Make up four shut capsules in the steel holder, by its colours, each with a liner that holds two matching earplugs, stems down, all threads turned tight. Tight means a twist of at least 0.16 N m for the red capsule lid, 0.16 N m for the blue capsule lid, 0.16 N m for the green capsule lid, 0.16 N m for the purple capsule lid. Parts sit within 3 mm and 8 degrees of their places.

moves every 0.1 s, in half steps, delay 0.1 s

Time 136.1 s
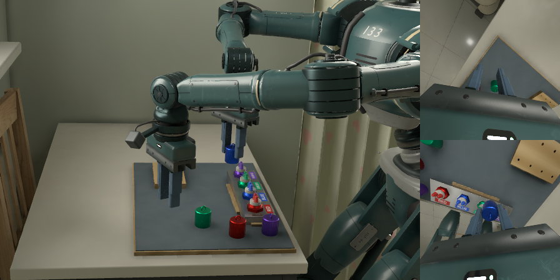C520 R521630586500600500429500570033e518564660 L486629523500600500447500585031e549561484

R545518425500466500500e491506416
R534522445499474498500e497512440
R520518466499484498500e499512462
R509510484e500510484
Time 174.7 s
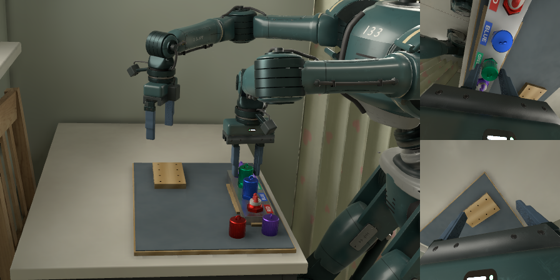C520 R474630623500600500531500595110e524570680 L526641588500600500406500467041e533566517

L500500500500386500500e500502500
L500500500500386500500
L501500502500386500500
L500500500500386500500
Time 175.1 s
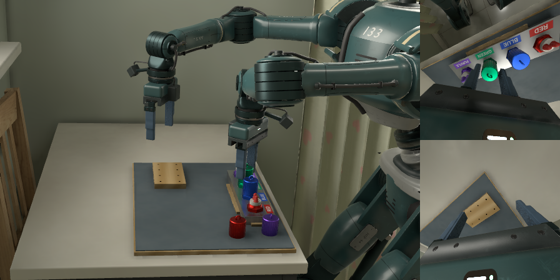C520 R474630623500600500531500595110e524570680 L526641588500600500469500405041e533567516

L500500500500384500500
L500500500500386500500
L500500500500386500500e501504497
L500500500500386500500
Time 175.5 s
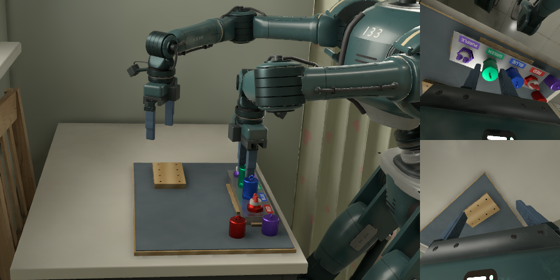C520 R474630623500600500531500595110e524570680 L526641588500600500540500408041e533569516

L500500500500384500500
L500500500502392499475
L500500500502432499500
L500500500500482500500
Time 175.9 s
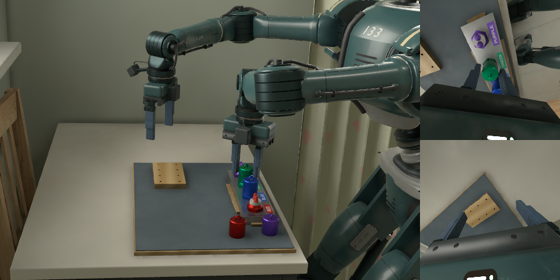C520 R474630623500600500531500595110e524570680 L526641588500600500596501471035e534571515

L500500500500544500500e498492505
L500502500500590500500
L500502500500610500500
L500502500498614501500
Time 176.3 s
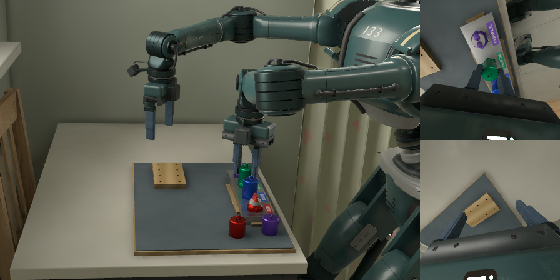C520 R474630623500600500531500595110e524570680 L527641588500600500585500447033e533570515

L500502500498616501500
L500502500500616500500
L500502500500614500500
L500502500501614502500e498486505
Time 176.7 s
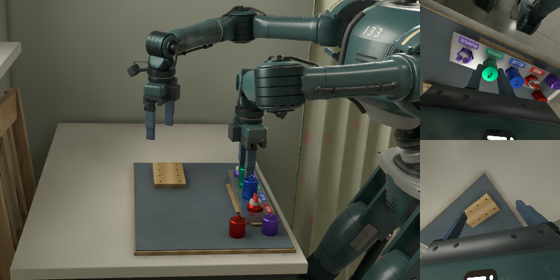C520 R474630623500600500531500595110e524570680 L527641588500600500509500400032e533568516

L500502500501616502500
L500502500500614500500
L500502500500616500500
L500502500501616502500
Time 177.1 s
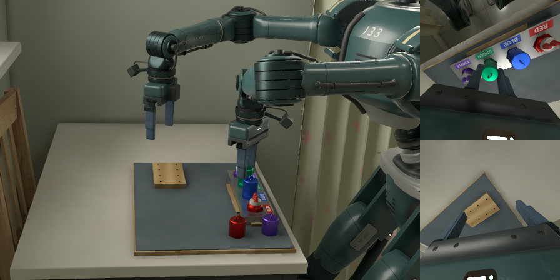C520 R474630623500600500531500595110e524570680 L527641588500600500433500426032e533566517

L500502500501616502500
L500502500500614500500
L500502500500614500500
L500502500500614500500
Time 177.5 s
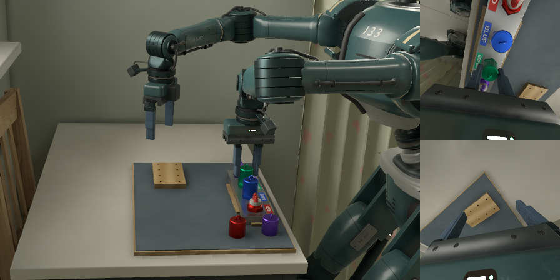C520 R474630623500600500531500595110e524570680 L527641588500600500401500489032e533566517

L500502500500616500500
L500502500500616500500
L500502500500616500500e500488500
L500502500500614500500
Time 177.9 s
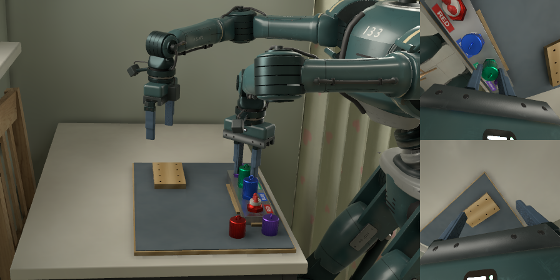C520 R474630623500600500531500595110e524570680 L527641588500600500424500565032e533565517

L500502500500614500500
L500502500500616500500
L500502500502616499500
L500502500500614500500
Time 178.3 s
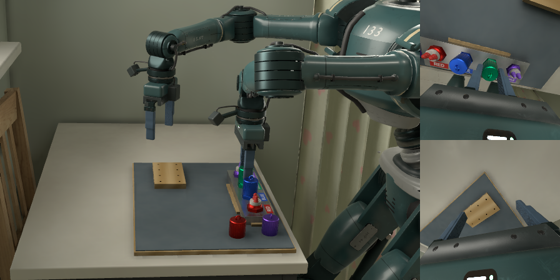C520 R474630623500600500531500595110e524570680 L526641588499600500496500600032e533563518

L500502500500614500500
L500502500500616500500
L500502500500616500500
L500502500500606500500
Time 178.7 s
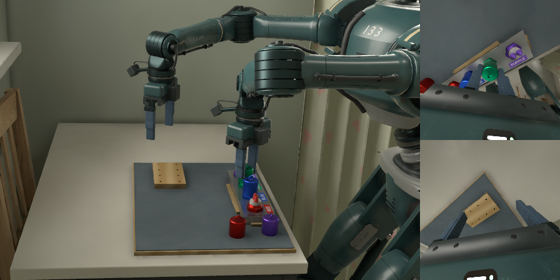C520 R474630623500600500531500595110e524570680 L526641588499600500571500571032e533563518

L500502500500568500500
L500502500500528500500
hold
hold
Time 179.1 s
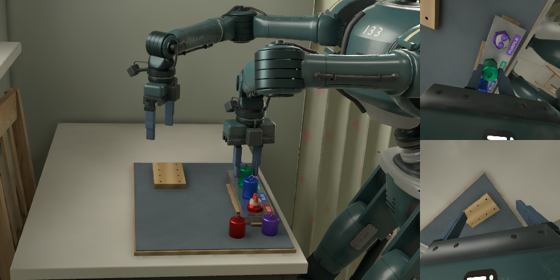C520 R474630623500600500531500595110e524570680 L526641588500600500596500527032e533563518

L500502500500498500510
L500502500500488500509
L500500500499450498500
L500498500499410498500
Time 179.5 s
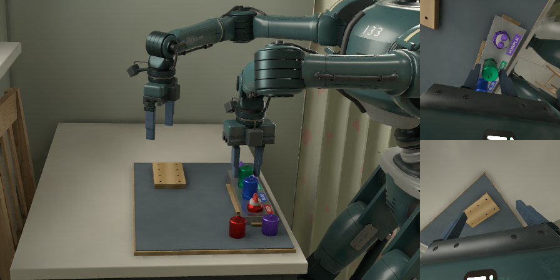C520 R474630623500600500531500595110e524570680 L526642588499600500596501529042e533563518

L500500500500390500500e500498500
L500500500500386500500
L500500500500386500500
L500500500500384500500
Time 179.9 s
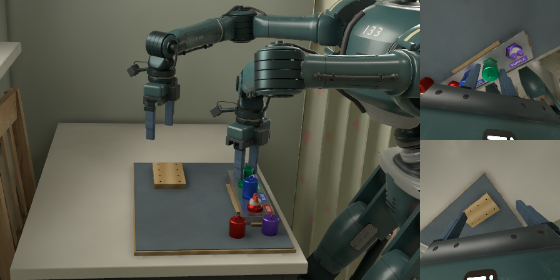C520 R474630623500600500531500595110e524570680 L526642588500600500554500584041e533563518

L500500500500384500500
L500500500500384500500e501498497
L500500500500386500500
L500500500500386500500
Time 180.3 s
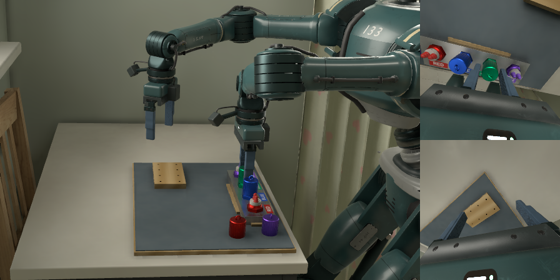C520 R474630623500600500531500595110e524570680 L526642588500600500464500593041e533564518

L500500500500386500500
L500500500500386500500
L500500500500386500500
L500500500500384500500
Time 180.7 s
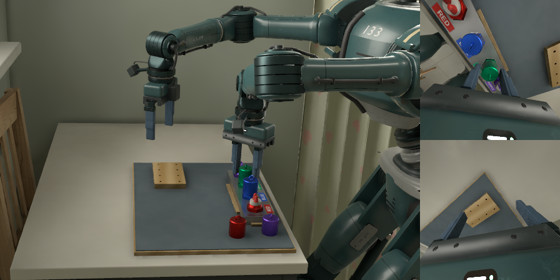C520 R474630623500600500531500595110e524570680 L527642588500600500412500547041e533565517

L500500500500384500500e500502500
L500500500500386500500
L500500500500388500500
L500500500500386500500
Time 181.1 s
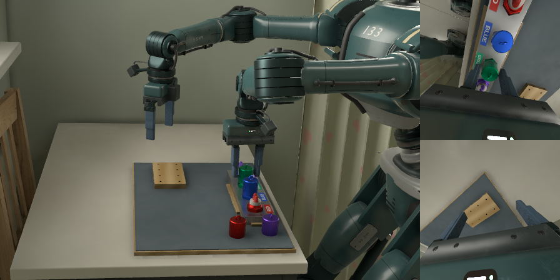C520 R474630623500600500531500595110e524570680 L526642588500600500409500458041e533566517

L500500500500386500500
L500500500500386500500e500500500
L500500500500386500500
L501500502500386500500
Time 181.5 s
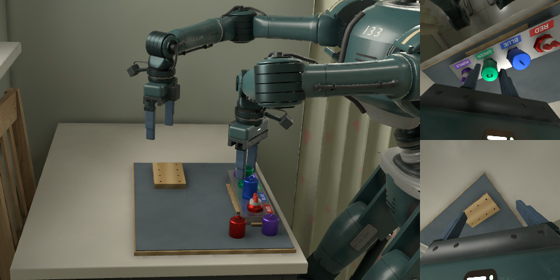C520 R474630623500600500531500595110e524570680 L526642588500600500459500409041e533567516

L501500502500384500500
L500500500500384500500
L499500498500386500500
L500500500500386500500
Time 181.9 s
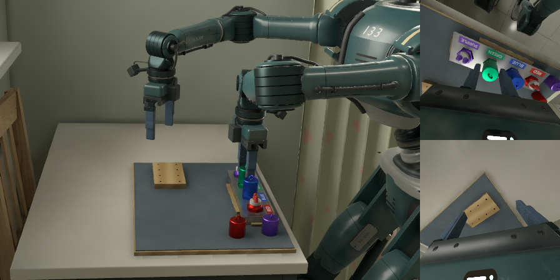C520 R474630623500600500531500595110e524570680 L527642588500600500549500413041e533570516

L500500500500386500500e501506497
L500500500500394500474
L500500500500432500500
L500500500500482500500
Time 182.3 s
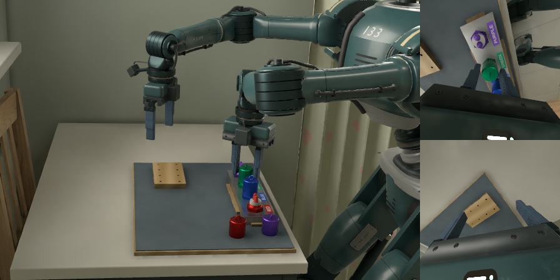C520 R474630623500600500531500595110e524570680 L526641588499600500593501464037e533571516

L500502500500542500500
L500502500500588500500
L500502500500610500500
L500502500500616500500
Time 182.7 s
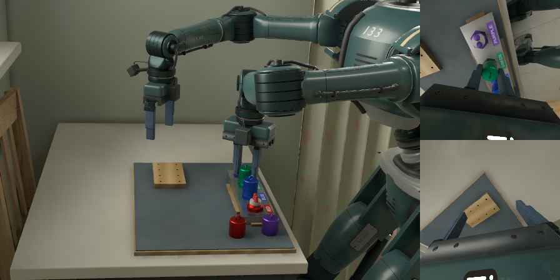C520 R474630623500600500531500595110e524570680 L527641588499600500585501447033e533570516

L500502500500616500500
L500502500500614500500e498488505
L500502500500614500500
L500502500500614500500
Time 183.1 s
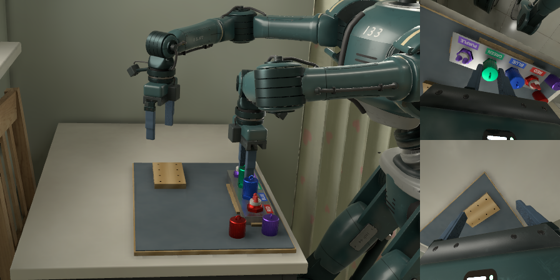C520 R474630623500600500531500595110e524570680 L527642588500600500518500402033e533569516

L500502500500616500500
L500502500501616502500
L500502500501616502500
L500502500500616500500
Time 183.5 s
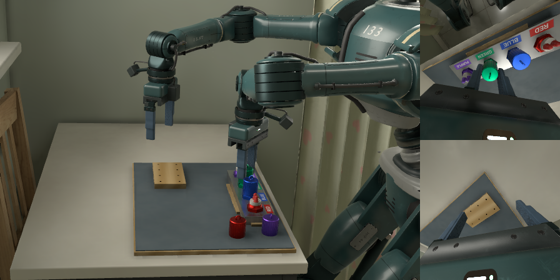C520 R474630623500600500531500595110e524570680 L527642588500600500433500426033e533567516

L500502500500614500500
L500502500501614502500
L500502500501614502500
L500502500500616500500
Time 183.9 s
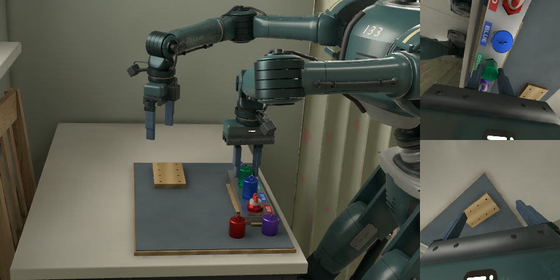C520 R474630623500600500531500595110e524570680 L527642588500600500400500499033e533566517

L500502500500616500500e497490506
L500502500500616500500
L500502500501614502500
L500502500501614502500
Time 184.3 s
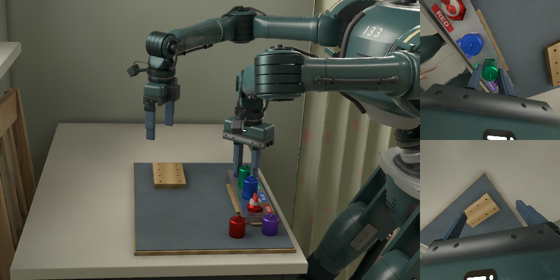C520 R474630623500600500531500595110e524570680 L527642588500600500424500565033e533564517

L500502500500616500500
L500502500500616500500
L500502500500616500500
L500502500500614500500
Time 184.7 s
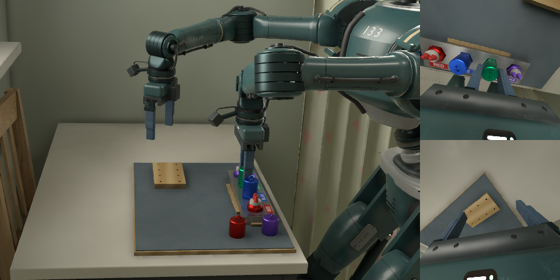C520 R474630623500600500531500595110e524570680 L526642588500600500506500600033e533564517

L500502500500616500500
L500502500500614500500
L500502500500616500500e500492500
L500502500500608500500
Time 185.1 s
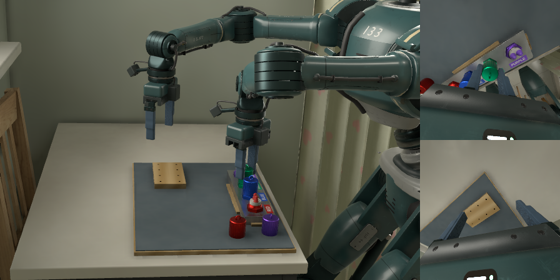C520 R474630623500600500531500595110e524570680 L526642588500600500578500563033e533563518

L500502500500570500500
hold
hold
hold
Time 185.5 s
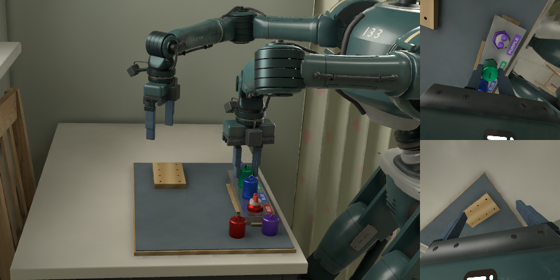C520 R474630623500600500531500595110e524570680 L526642588500600500596500527033e533562518

L500502500500498500510
L500502500500488500508
L500502500500452500500
L500500500500414500500
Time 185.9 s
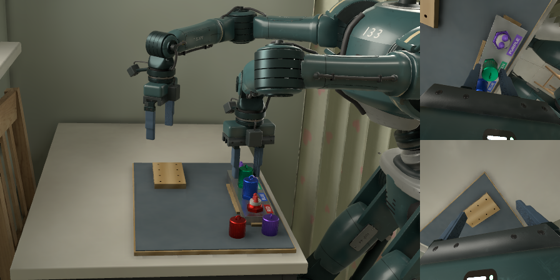C520 R474630623500600500531500595110e524570680 L526642588500600500594500533041e533563518

L500500500500394500500
L500500500500388500500
L500500500500390500500e500498500
L500500500500388500500
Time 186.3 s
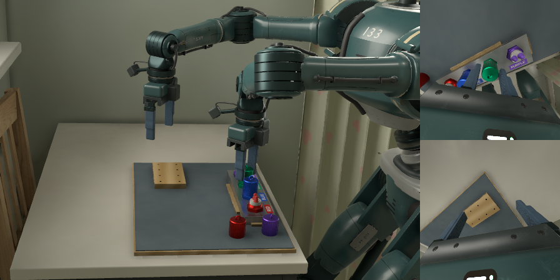C520 R474630623500600500531500595110e524570680 L526642588500600500547500588041e533564518

L500500500500388500500
L500500500500388500500
L500500500500390500500
L500500500500390500500
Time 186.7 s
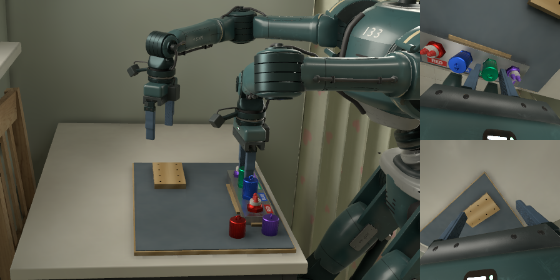C520 R474630623500600500531500595110e524570680 L526642588500600500469500595041e533564518

L500500500500388500500
L500500500500388500500e500500500
L500500500500390500500
L500500500500390500500
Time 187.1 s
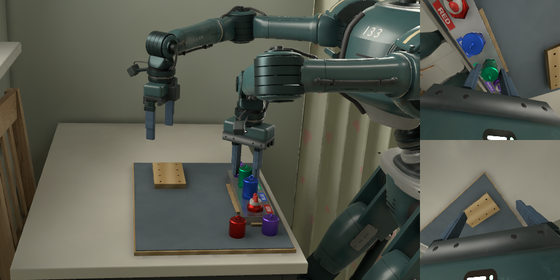C520 R474630623500600500531500595110e524570680 L526642588500600500410500544041e533565517

L500500500500390500500
L500500500500388500500
L500500500500388500500
L500500500500390500500e500502500
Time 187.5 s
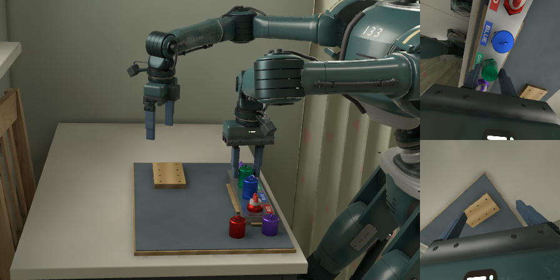C520 R474630623500600500531500595110e524570680 L526642588500600500409500458041e533567517

L500500500500390500500
L500500500500388500500
L500500500500388500500
L500500500500396500475
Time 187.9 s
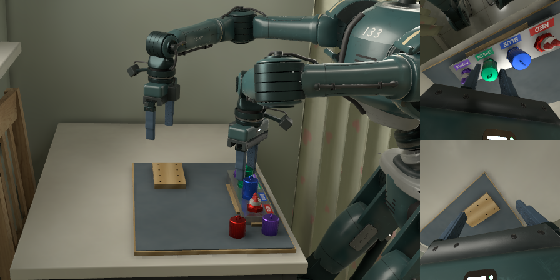C520 R474630623500600500531500595110e524570680 L526642588500600500458500409041e533567516

L501500502500434500500
L500500500500482500500
L500500500500540500500
L500500500500584500500
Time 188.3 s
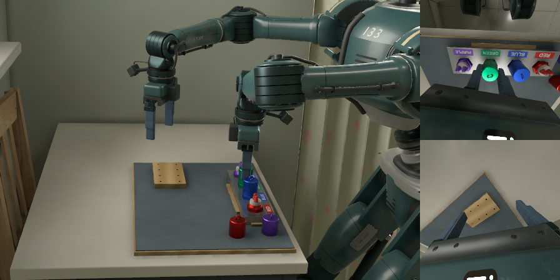C520 R474630623500600500531500595110e524570680 L526642588500600500484500401033e533568516

L500500500500606500500
L500500500500610500500e498486505
L500500500500608500500
L500500500500608500500
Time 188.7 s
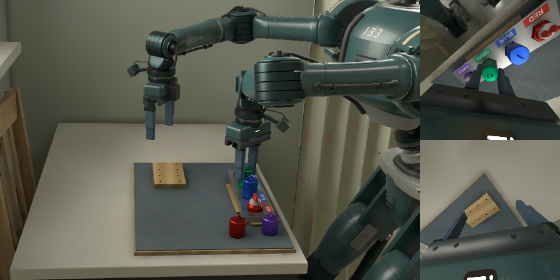C520 R474630623500600500531500595110e524570680 L526642588500600500426500432033e533567517

L500500500500610500500
L500500500501608502500
L500500500501608502500
L500500500500608500500
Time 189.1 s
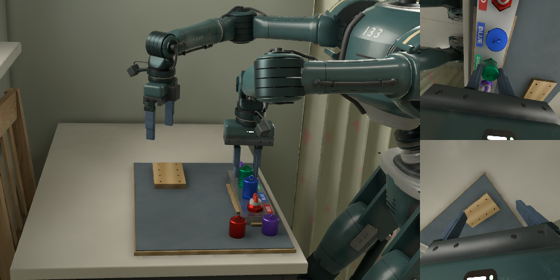C520 R474630623500600500531500595110e524570680 L526642588500600500400500504033e533566517

L500500500500608500500
L500500500500608500500
L500500500500608500500e498492501
L500500500500608500500
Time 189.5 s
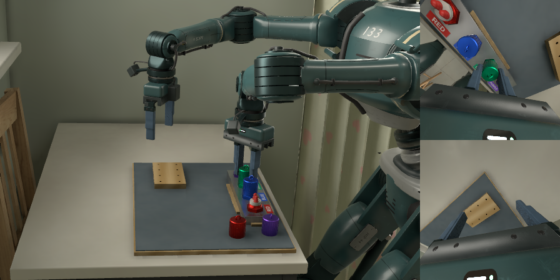C520 R474630623500600500531500595110e524570680 L527642588500600500431500573033e533565517

L500500500501608502500
L500500500501610502500
L500500500500610500500
L500500500500606500500
